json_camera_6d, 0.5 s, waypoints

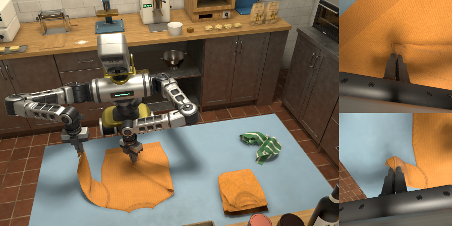R -412 173 1342, 2 78 62, 99 -8 6, 4. L -182 234 1469, 4 79 61, 81 33 -48, 4. Base. Camera 1932, -2 -79 -62
{"right": {"position": [-0.412, 0.173, 1.342], "rotation": [-0.101, -0.615, 0.782, 0.995, -0.081, 0.064], "gripper": 0.004}, "left": {"position": [-0.182, 0.234, 1.469], "rotation": [0.586, -0.515, 0.626, 0.809, 0.332, -0.485], "gripper": 0.004}, "base": [0.000, 0.000, 0.000]}

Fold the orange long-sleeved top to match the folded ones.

{"right": {"position": [-0.413, 0.173, 1.342], "rotation": [-0.103, -0.615, 0.782, 0.994, -0.083, 0.065], "gripper": 0.000}, "left": {"position": [-0.195, 0.226, 1.474], "rotation": [0.595, -0.506, 0.624, 0.745, 0.056, -0.664], "gripper": 0.000}, "base": [0.000, 0.000, 0.000]}
